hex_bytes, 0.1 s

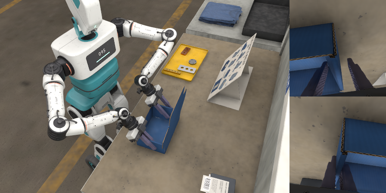R -31 1147 715, 58 78 -25, 39 0 92, 9. L 60 1147 936, 56 79 -24, 39 1 92, 52. Base. Camera 1187, -5 73 68, 100 7 0

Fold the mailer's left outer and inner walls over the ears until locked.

800800800800800800FFE8008008007FA802806D32800800800
